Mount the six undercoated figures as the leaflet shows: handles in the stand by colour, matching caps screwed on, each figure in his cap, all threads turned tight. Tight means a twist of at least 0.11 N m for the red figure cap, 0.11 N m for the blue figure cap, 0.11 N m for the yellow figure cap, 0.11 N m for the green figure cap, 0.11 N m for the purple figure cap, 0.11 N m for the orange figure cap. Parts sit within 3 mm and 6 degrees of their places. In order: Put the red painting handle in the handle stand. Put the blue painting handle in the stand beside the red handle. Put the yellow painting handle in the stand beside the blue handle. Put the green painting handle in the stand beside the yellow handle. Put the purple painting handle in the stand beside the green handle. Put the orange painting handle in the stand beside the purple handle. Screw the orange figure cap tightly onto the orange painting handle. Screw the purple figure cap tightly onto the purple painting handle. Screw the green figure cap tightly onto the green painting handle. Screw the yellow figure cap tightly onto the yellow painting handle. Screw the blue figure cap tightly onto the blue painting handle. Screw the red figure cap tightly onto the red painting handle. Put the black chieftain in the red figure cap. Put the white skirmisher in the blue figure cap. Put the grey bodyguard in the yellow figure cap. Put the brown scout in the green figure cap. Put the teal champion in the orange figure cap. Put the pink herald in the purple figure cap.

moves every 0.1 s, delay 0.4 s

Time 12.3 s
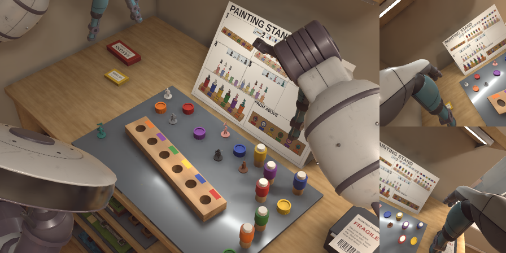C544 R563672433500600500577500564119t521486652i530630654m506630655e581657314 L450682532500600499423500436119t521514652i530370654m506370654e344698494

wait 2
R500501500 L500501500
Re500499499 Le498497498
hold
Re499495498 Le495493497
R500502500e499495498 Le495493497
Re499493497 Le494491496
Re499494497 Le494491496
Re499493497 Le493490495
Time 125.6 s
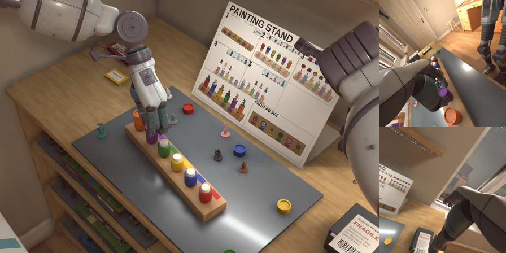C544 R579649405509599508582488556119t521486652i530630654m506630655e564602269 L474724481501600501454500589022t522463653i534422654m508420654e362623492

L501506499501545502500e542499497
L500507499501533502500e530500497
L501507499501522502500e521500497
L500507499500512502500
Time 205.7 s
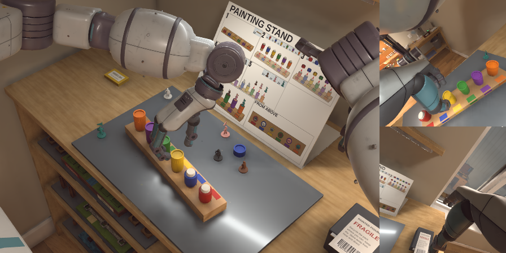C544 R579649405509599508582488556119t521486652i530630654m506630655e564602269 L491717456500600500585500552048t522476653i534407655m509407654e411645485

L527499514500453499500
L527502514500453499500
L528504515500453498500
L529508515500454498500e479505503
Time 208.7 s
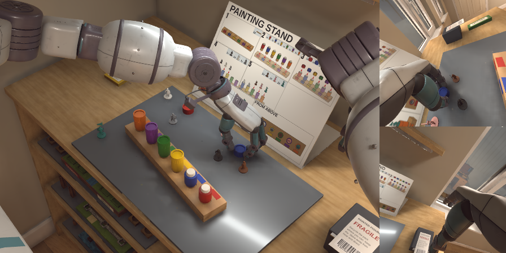C544 R579649405509599508582488556119t521486652i530630654m506630655e564602269 L533741476500600500406500535026t522465654i534419655m509419655e402653484

L500493500
L499483499500499500500t501485496i499509498m499508498
L497470497500493500500e489480509
L493463493500486500500e482476511
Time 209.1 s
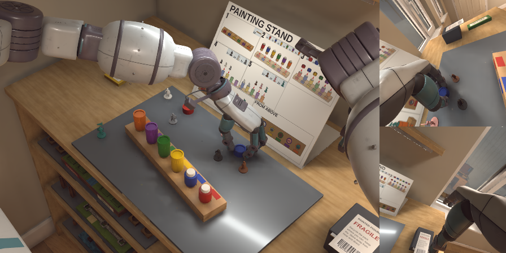C544 R579649405509599508582488556119t521486652i530630654m506630655e564602269 L533741476500600499406500535025t522465653i534420655m509419654e402654484

L489467490500479500500e477483508
L487477487500475501500e477493505
L486483486500473501500
L487485486500471500500
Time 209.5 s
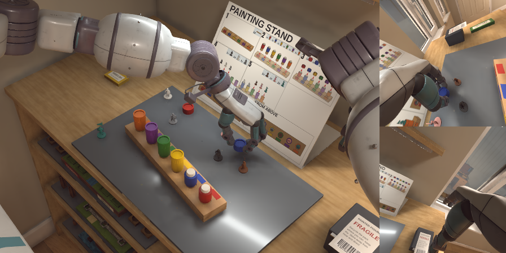C544 R579649405509599508582488556119t521486652i530630654m506630655e564602269 L532733475499600500404500529024t522464653i534420655m508420654e400650485

L486486485500469500500
L485488483500466500500
L482489480501461500500
L480490479501457500500e509517493
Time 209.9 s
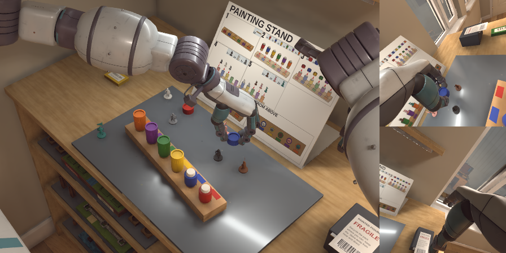C544 R579649405509599508582488556119t521486652i530630654m506630655e564602269 L527725471499600500400499500024t522464653i534420655m508420654e391646488

L478492477501454501500e519519491
L478494476501452501500e529522488
L477498475500451502500e536527484
L478499475500451502500e539529481
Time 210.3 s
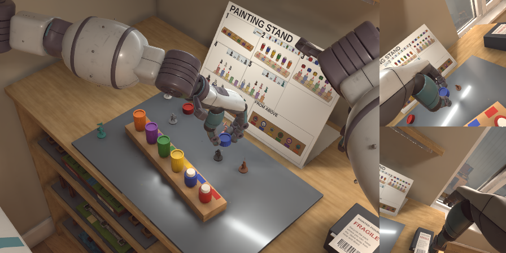C544 R579649405509599508582488556119t521486652i530630654m506630655e564602269 L520719463500600499415499447024t522464653i534420655m508420654e387650487

L482500480501461503500
L487501485501473503500
L491503489500480503500e525492498
L492503490500482503500e529464511
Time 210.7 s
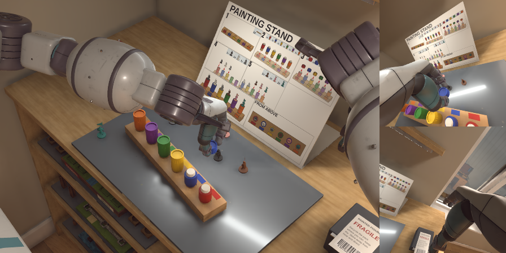C544 R579649405509599508582488556119t521486652i530630654m506630655e564602269 L510716454502600498467499406024t522464653i534420655m508420654e395659482

L493501492500483503500e531451514
L491504491499481503500e530454510
L489505489499477502500e530459506
L489505490499478502500e526469502
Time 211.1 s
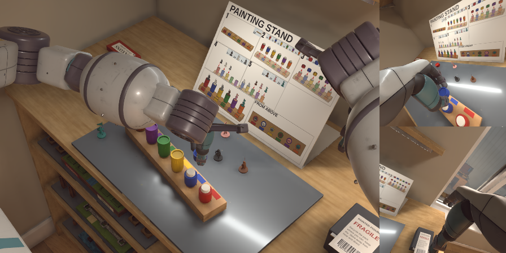C544 R579649405509599508582488556119t521486652i530630654m506630655e564602269 L505716449502600499505499400024t522464653i534421655m508420654e405665478

L492505493499484502500e518482499
L496504496499491502500e510492499
hold
hold
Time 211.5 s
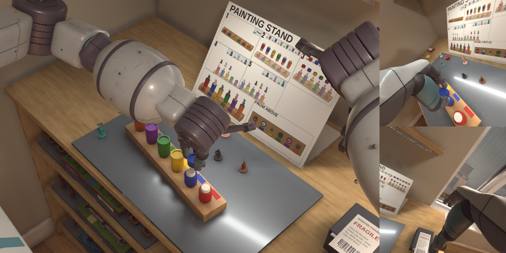C544 R579649405509599508582488556119t521486652i530630654m506630655e564602269 L501718445501600500534500406024t522464653i534421655m508420654e416647482

hold
hold
hold
hold
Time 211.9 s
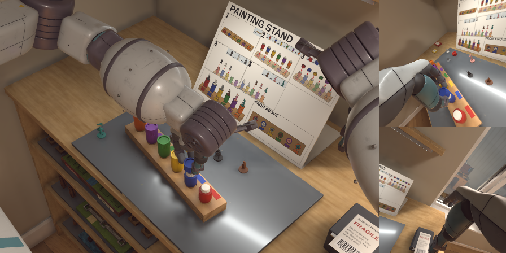C544 R579649405509599508582488556119t521486652i530630654m506630655e564602269 L499719444500600500544500410024t522464653i534421655m508420654e421643482

hold
L500503500t503477493i498512496m500511495e501497500
L499505500t504472491i497515495m500514494e503494500
L499507500t504471490i497516495e502496500
L500508500t503471490
L500508500
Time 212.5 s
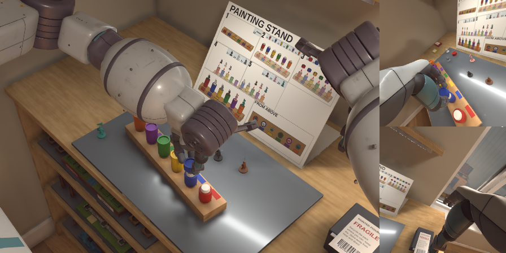C544 R579649405509599508582488556119t521486652i530630654m506630655e564602269 L500719444499600500544500410024t522464653i534421655m508420654e421643482

L500507500
L500505500
L500505500500502500500
L499505500500511500500
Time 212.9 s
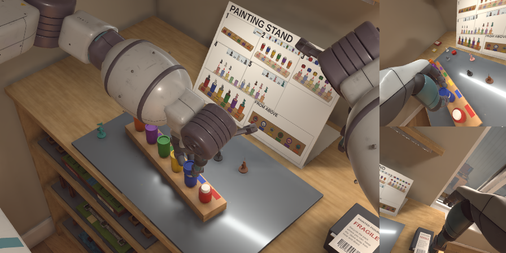C544 R579649405509599508582488556119t521486652i530630654m506630655e564602269 L499721444499600500544500410023t522464653i534421655m509420654e422642482

L499507500500524500500
L499507500500540500500e481478513
L498506500499552500500e470470517
L498506501499559500500e458468519
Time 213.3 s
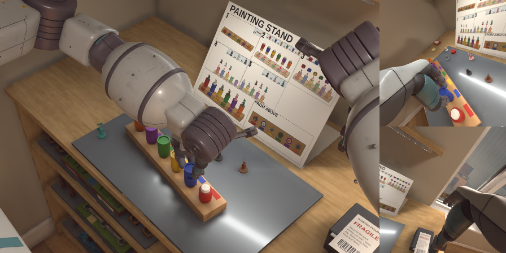C544 R579649405509599508582488556119t521486652i530630654m506630655e564602269 L500723444499600500543500410023t522464653i534421655m509420654e422643481

L498506501499561500500e449470518
L498506501499561499500e446472515
L498506501499560499500e447473512
L498506501498558499500e454473509
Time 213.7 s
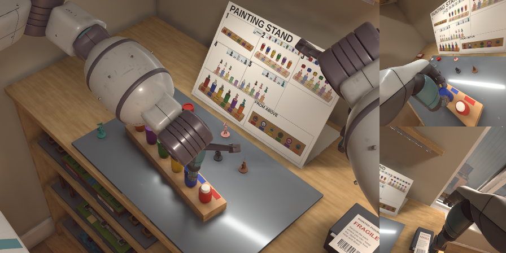C544 R579649405509599508582488556119t521486652i530630654m506630655e564602269 L500724443499600500495500400023t523464653i534421655m509421653e415634486

L499506501498556499500e467470505
L499507501498552500500e486465502
L499506501498546500500e509456498
L499507501498539500500e526452495
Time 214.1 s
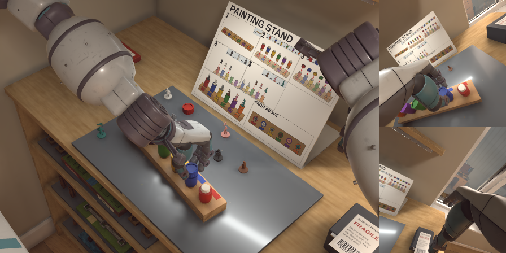C544 R578649405509599508582488556119t521486652i530630654m506630655e564602269 L499724443498600501422499437023t523464653i534421655m509421653e396621492

L500507501498533500500e538451491
L500506501498524501500e539459489
L500506502499515501500e529475491
L499506502499509501500e517490495
